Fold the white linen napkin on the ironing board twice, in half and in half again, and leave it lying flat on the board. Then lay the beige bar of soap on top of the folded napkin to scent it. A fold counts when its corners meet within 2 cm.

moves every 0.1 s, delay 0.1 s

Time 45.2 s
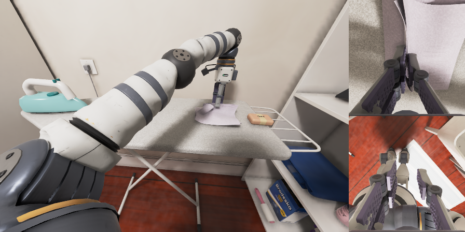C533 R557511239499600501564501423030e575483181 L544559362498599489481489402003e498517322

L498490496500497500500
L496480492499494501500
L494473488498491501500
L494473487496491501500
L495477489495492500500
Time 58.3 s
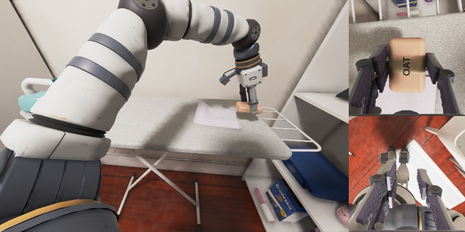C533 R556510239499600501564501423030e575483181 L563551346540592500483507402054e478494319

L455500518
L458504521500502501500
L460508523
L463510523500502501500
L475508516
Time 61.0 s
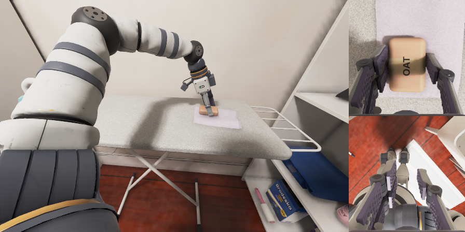C533 R556510239499600501564501423030e575482181 L535564359539592498480507402054e455499327

L498505500
L500499500
hold
hold
L500500500
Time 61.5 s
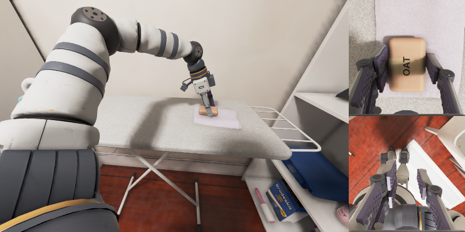C533 R556510239499600500564501423030e575482181 L535564359539592498480507402054e455499326

hold
hold
hold
L500500500500500500522
hold
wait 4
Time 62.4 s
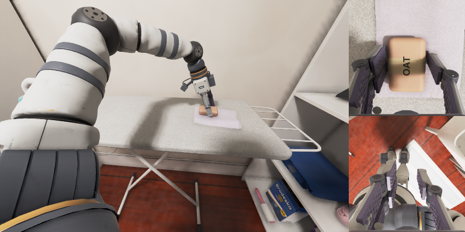C533 R556510239499600501564501423030e575482181 L535564359539592498480507402076e455499327

hold
hold
L500497500
L498489501
L496480501
L494474500
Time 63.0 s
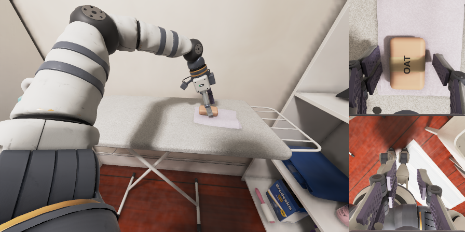C533 R556510239499600501564501423030e575482181 L534560359539592498480507402076e454498326

L493471498e491496497
L491469494e485505502
L488468490e480512505
L483467485e478516507
L480464481e477516505
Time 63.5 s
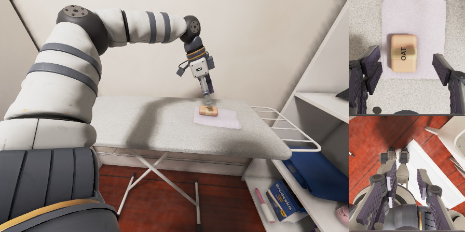C533 R556510239499600500564501423030e575482181 L529545355540592498480507402076e446500326

L476461477e478515504
L477466478e484512503
L485478485e490507501
L494493494
hold
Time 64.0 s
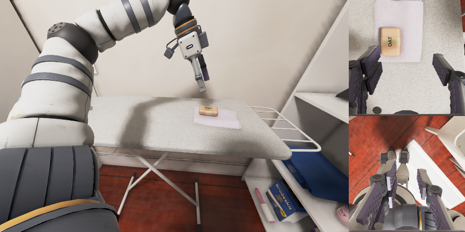C533 R556510239499600500564501423030e575482181 L521532348540592499480507402076e439505327

hold
hold
hold
L500500500
hold
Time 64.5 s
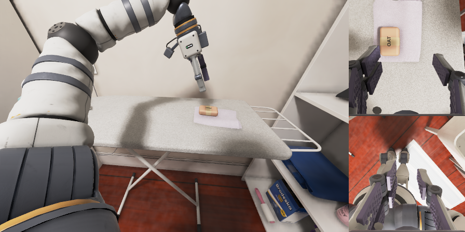C533 R556510239499600501564501423030e575482181 L521532348539592498480507402076e439505327

hold
hold
hold
hold
hold
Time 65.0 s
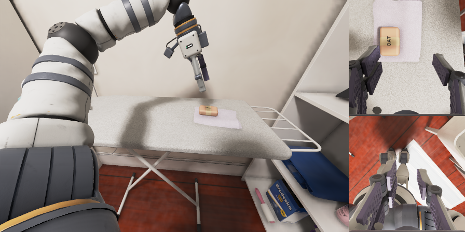C533 R556510239499600501564501423030e575482181 L521532348539592498480507402076e439505327

done
